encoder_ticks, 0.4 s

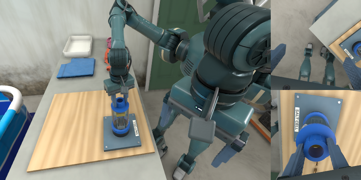R joints 129 36 -128 102 -61 73 156, 454 -179 1041, 0 0 -100, 97 -25 0, 41. L joints 133 15 -122 58 -46 98 -145, 529 137 1221, 0 0 -100, 0 -100 0, 110. Torso joints 395. Base. Camera 728 167 1484, -55 -52 -65, -71 70 4
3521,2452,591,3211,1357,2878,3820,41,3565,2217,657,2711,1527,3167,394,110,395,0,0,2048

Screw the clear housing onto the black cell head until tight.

3525,2451,583,3211,1360,2873,3867,31,3565,2216,657,2710,1528,3167,394,110,395,0,0,2048
